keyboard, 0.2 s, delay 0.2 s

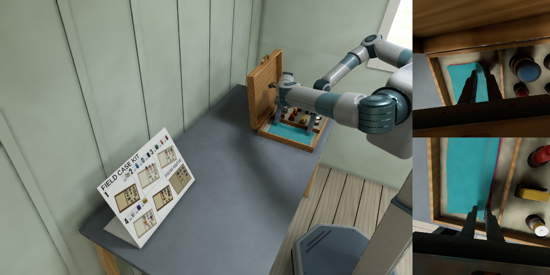R 589 1003 1382, -9 98 -15, 50 17 85, 20. L 422 1002 1480, -9 98 -15, 49 18 85, 20. Base. Camera 1045, 0 61 80, 100 0 0

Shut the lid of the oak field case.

R> d1 r9 w1 i1 l1 L> r10 w1 i1 l1
